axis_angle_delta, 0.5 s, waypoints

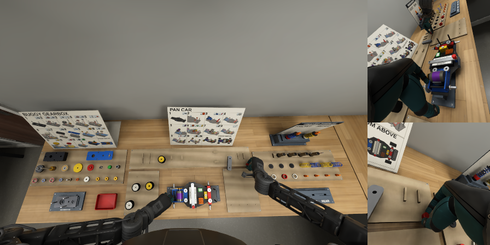R 269 -409 15, 0 0 -100, 88 -47 0, 4, tips 15 32 124, 16 59 125, 7 44 68, -10 41 60. L 80 93 111, 0 0 -100, -58 82 0, 37, tips 15 -11 124, 15 -83 125, 6 -44 74, -10 -40 66. Base. Head 0 69. Camera 216 0 887, 36 0 -93, 0 -100 0

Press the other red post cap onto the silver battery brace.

right position: -1.0 3.0 3.0; rotation: 0.00 0.00 1.00 8.3; gripper: 0.0; thumb: 0.0 0.4 -0.1; index: 0.1 -0.3 -0.1; middle: 0.0 0.0 0.0; ring: 0.0 0.0 0.0
left position: 0.0 0.0 0.0; thumb: 0.0 0.1 0.0; index: 0.0 0.0 0.0; middle: 0.0 0.0 0.0; ring: 0.0 0.0 0.0
base: 0.0 0.0 -0.1
head: -0.1 0.0
